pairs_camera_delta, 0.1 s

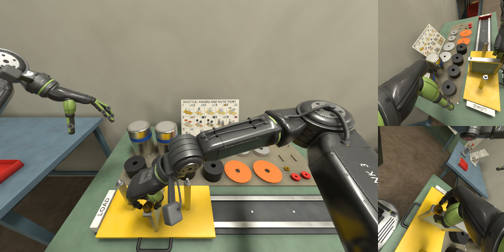R -117 225 358, -3 83 56, -100 -2 -2, 18, tips 15 24 124, 15 69 126, 6 45 69, -10 42 62, -21 41 56. L -334 -6 437, 15 91 40, -77 36 -53, 96, tips 15 12 123, 21 -106 124, 4 -106 125, -13 -107 122, -28 -104 102. Base. Head 0 34. Camera 617, 0 -82 -57

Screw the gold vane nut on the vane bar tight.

R: position x=+0 y=+0 z=+0 grip=-6 thumb thumb_x=-17 thumb_y=+6 thumb_z=+0 index index_x=+15 index_y=-5 index_z=+0 middle middle_x=+0 middle_y=+0 middle_z=-1 ring ring_x=+0 ring_y=+0 ring_z=+0 little little_x=+0 little_y=+0 little_z=+0 | L: position x=+0 y=+0 z=+0 | head pan=+0.1 tilt=+0.0
